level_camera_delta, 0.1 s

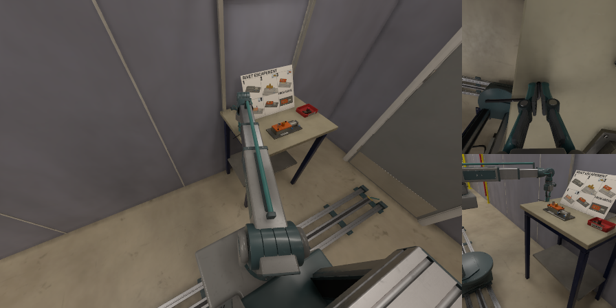R 69 694 791, 1 100 0, 75 0 66, 5. Base. Camera 1558, 0 77 64, 100 0 0

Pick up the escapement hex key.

R490501501500531500501 B500500500
